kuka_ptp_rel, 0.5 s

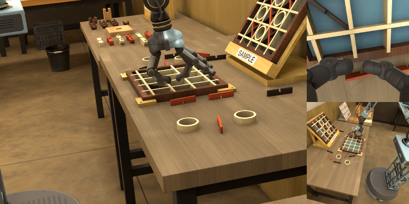R joints 47 47 15 110 -22 19 -3, 597 -361 60, 13 -1 -99, 96 -25 13, 13, tips 0 -19 158, 30 125 157, 0 17 160, -30 123 159. Torso joints 624. Camera 141 -1736 508, 25 91 -34, 95 -30 -9

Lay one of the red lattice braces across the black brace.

PTP_REL {A1 12.34, A2 5.90, A3 13.78, A4 -5.89, A5 -12.04, A6 9.83, A7 -32.30}
GRIP(13.3)
